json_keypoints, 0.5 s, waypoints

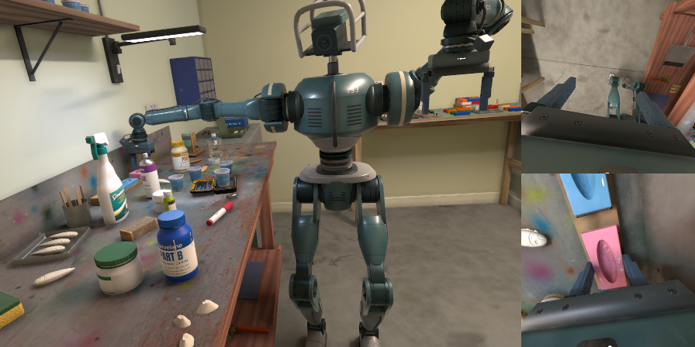R 59 -812 41, 6 -10 -99, 3 -99 10, 51. L 416 274 270, 0 0 -100, 0 -100 0, 110. Base. Camera 1269 13 392, -93 -23 -29, -21 97 -10
{"right": {"points": [52.1, -800.1, 160.6, 58.0, -776.0, 37.9, 60.3, -847.0, 44.9]}, "left": {"points": [416.0, 273.8, 390.2, 416.0, 208.8, 270.2, 416.0, 338.8, 270.2]}, "base": [0.0, 0.0, 0.000]}

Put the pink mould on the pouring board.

{"right": {"points": [57.0, -812.6, 151.0, 56.5, -777.6, 31.0, 58.9, -847.6, 31.0]}, "left": {"points": [416.0, 274.2, 390.2, 416.1, 209.2, 270.2, 416.0, 339.2, 270.2]}, "base": [0.0, 0.1, 0.000]}
